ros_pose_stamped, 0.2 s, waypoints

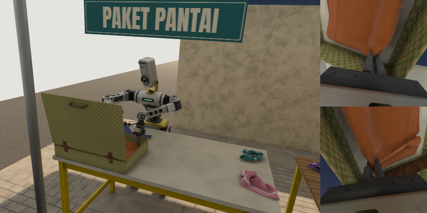R 589 -70 69, 29 0 -96, 96 1 29, 9. L 587 123 68, 29 0 -96, -96 -1 -29, 7. Base. Camera 1964 747 808, -91 -31 -28, -34 94 6
right_pose: {position: {x: 0.5889, y: -0.0702, z: 0.0686}, orientation: {x: 0.696, y: 0.702, z: 0.104, w: 0.105}}
right_gripper: {position: 0.0091}
left_pose: {position: {x: 0.5871, y: 0.1231, z: 0.0678}, orientation: {x: -0.704, y: 0.695, z: -0.104, w: 0.105}}
left_gripper: {position: 0.0068}
base: {forward: 0.0000, left: 0.0000, turn_left: 0.000}

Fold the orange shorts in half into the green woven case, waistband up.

right_pose: {position: {x: 0.5883, y: -0.0706, z: 0.0647}, orientation: {x: 0.698, y: 0.704, z: 0.096, w: 0.092}}
right_gripper: {position: 0.0051}
left_pose: {position: {x: 0.5861, y: 0.1237, z: 0.0639}, orientation: {x: -0.705, y: 0.696, z: -0.095, w: 0.095}}
left_gripper: {position: 0.0061}
base: {forward: 0.0002, left: 0.0000, turn_left: 0.000}
